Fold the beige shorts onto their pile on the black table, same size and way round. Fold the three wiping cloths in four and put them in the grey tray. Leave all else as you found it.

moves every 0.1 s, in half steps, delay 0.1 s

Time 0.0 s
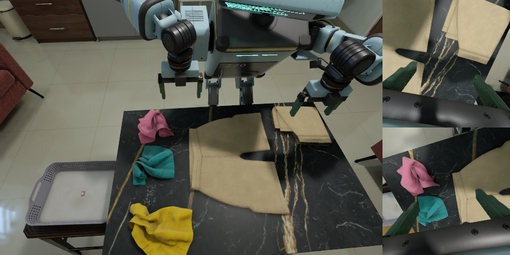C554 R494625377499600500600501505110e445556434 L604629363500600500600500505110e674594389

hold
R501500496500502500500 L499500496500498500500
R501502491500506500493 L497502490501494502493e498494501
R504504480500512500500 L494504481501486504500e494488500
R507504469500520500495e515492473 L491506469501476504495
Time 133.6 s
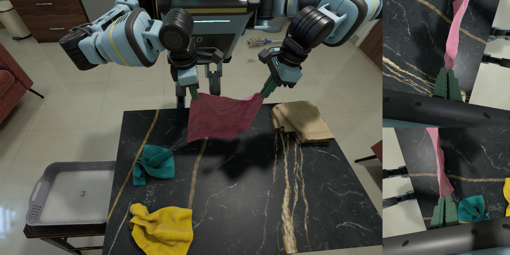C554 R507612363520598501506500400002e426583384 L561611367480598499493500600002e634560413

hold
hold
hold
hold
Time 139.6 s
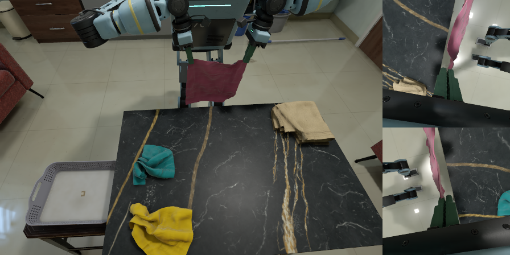C554 R504626421521597490507489401002e418590421 L558625425480597488493511599002e644561451

R501528481508500500500 L503528480508500500500
R501522475508500500500 L501522475506500500500
R503514468506500500500e502504499 L501514468506500500500
R504510463506500500500 L502510464506500500500
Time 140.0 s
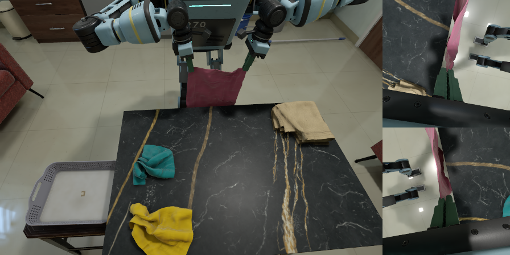C554 R505631416521598496507495400002e418594421 L559630420480598493493506600002e642564448

R503506460506500500500 L505508459506500500500
R502508458506500500500 L505508459506500500500
R503508460506500500500 L503508462506500500500
R502506477 L501506475
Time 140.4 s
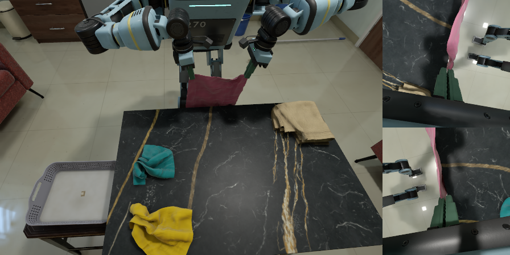C554 R505632407521598501507500400002e420595420 L560632411480598498493500600002e640567444

R500502492
hold
hold
hold
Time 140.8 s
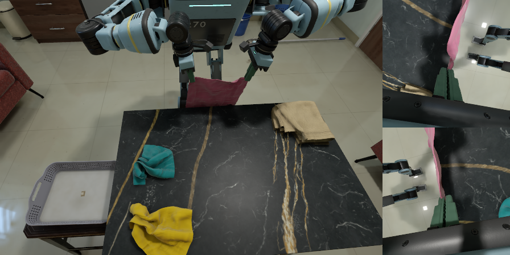C554 R505633406521598501507500400002e420595420 L559632410480598498493500600002e640567444

R502504485502502499500 L501504483502500501500
R504510470 L503510468
R503514462504500501500 L503514462504500501500e485504486
R503514462 L503514462
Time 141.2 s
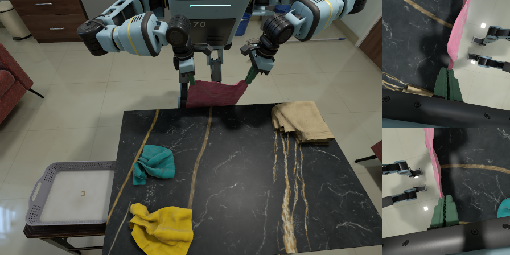C554 R506635401521598503507502400002e421596419 L560634405479598501494498600002e638568442

R503512462502500499500 L501512462502500499500
R503512462502500499500 L504514463502498499500
R503514462504500499500 L503514462502498499500
R502514464 L503514462502500501500
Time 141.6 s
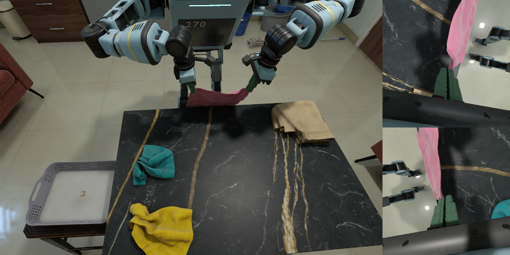C554 R506637393521598506507504400002e425597418 L560637397479598502493496600002e635571439

R501514462502500501500 L501514462504500501500
R503512462502500501500 L502514464
R503514462 L504514463502500499500
R504514463502500499500 L504514463
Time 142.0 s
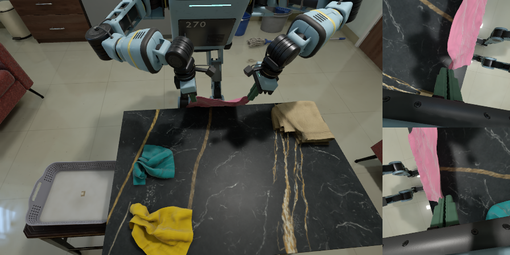C554 R507640385520598507507506400002e429598417 L561640388479598505493493600002e631574435

R502514464 L501514462
R502514464502502499500 L501514462502500499500
R503514462502502499500 L503514462
R503514462502500499500 L503514462502500499500
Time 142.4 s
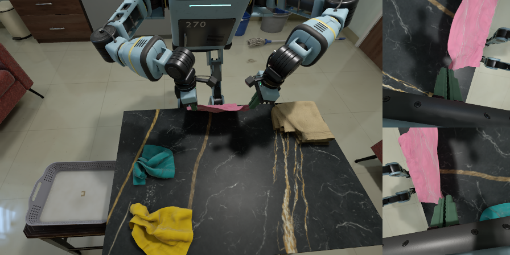C554 R507643377520597509506508401002e433599415 L561643380479598506493492599002e626577431

R503512462 L504514463
R503512462 L503512462
R503512462500500500500 L503512462500500500500e473506485
R503512462 L501512462
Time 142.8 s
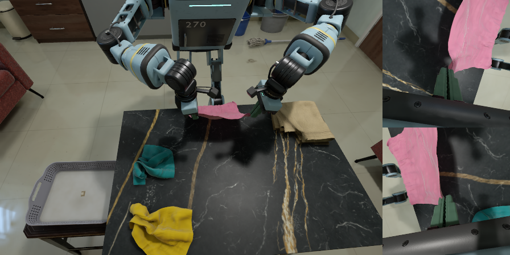C554 R508646368520597510507509401002e439600414 L562646372479598507493491599002e621579428

R503510462 L503510462
R503510462 L503510462
R502510464 L502510464
R501510466 L503508466
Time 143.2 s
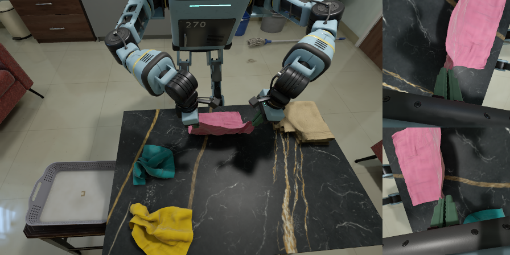C554 R508648360520597510507509401002e446599412 L563648364479598507493491599002e614582425

R502508472 L502506472
R502506479 L502506479
R502502485 L500504485
R502502491 L500502492
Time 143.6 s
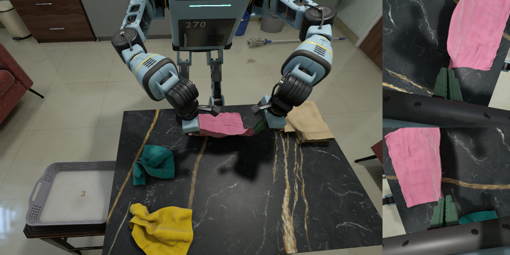C554 R509650355520597510507508401002e451599411 L563649359479598507493491599002e609584423

L501500496
hold
hold
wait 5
R499500502 L499500504498500501500
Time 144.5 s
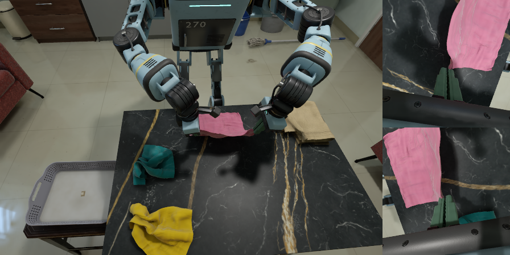C554 R509650355520598510507508401002e452599411 L563649358479598507493491599002e609584423

R498500507496502499500 L498502507496500501500
R495500512489502499500 L498502513491500498500
R493500519485500500500 L495502518485500498500
R493502525483500499500 L493504525481500499500
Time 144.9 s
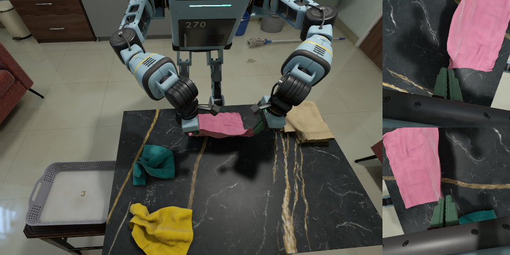C554 R508650357520598504506503400002e445600412 L562649360480598502493496600002e615583425

R493504527481500499500 L494508529481500499500
R491504528480500497500 L494506529479500500500
R493504527480502497500e448500515 L493506527479500500500
R493506527481502499500 L494508529481500499500
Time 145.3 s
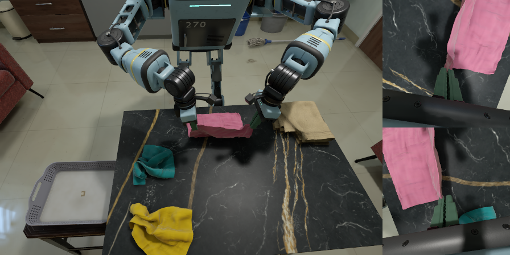C554 R507651362522597490507489401002e433601416 L561651366480597487493512599002e624580430

R493506527481500499500 L494508529481500499500e526482517
R493510527481500499500 L494512529481500499500
R493512527481500499500 L493512527481500499500
R493516527481500499500 L493516527483500499500
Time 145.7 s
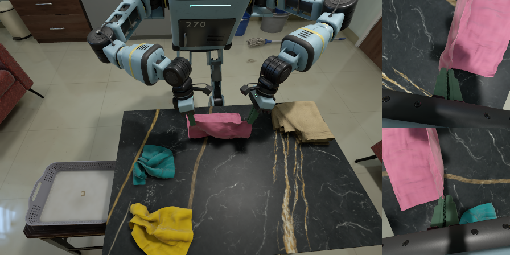C554 R505652369522595477506475403002e425602419 L560653373481594473493526596002e629577433

R493516527481500499500 L495516526483500499500
R493518527483500499500 L495516526483500499500
R495518526483500499500 L495516526481500499500
R497516524483500499500 L495518526483500499500
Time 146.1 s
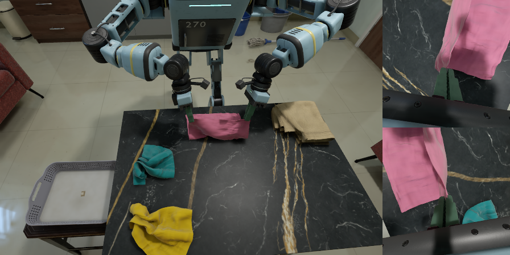C554 R504656375524590464506462408002e419605423 L559656378481590461493539592002e632578435

R497516524485500498500 L497518524485500498500
R497518524485500498500 L497518524485500498500
R495520524485502500500 L495520524485500498500
R495522524485502500500 L495522526487500498500e504524501
